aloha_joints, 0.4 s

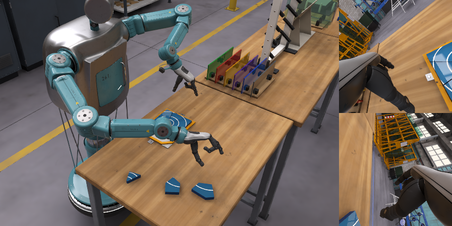R joints 78 31 -70 66 52 -24 -15, 755 -188 136, 65 -10 -75, 56 74 38, 49, tips 15 3 124, 16 90 125, 6 44 75. L joints 112 48 -116 134 49 -80 106, 447 197 104, 0 0 -100, -98 -22 0, 72, tips 15 12 123, 15 -105 124, 6 -44 74. Torso joints 300. Base. Camera 1034 -1046 1028, -38 69 -61, 87 50 3
[1.960, 0.843, -2.022, 2.333, 0.863, -1.397, 1.843, 0.75, 0.015, 0.012, 0.123, 0.015, -0.105, 0.124, 0.006, -0.044, 0.074, 1.354, 0.549, -1.223, 1.145, 0.910, -0.424, -0.265, 0.51, 0.015, 0.003, 0.124, 0.016, 0.090, 0.125, 0.006, 0.044, 0.075, 0.300, 0.000, 0.000, 0.000]

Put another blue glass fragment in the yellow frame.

[1.959, 0.842, -2.023, 2.331, 0.862, -1.396, 1.843, 0.75, 0.015, 0.012, 0.123, 0.015, -0.105, 0.124, 0.006, -0.044, 0.074, 1.405, 0.694, -1.253, 1.172, 1.241, -0.772, -0.149, 0.51, 0.015, 0.003, 0.124, 0.016, 0.090, 0.125, 0.006, 0.044, 0.075, 0.301, 0.000, 0.000, 0.000]
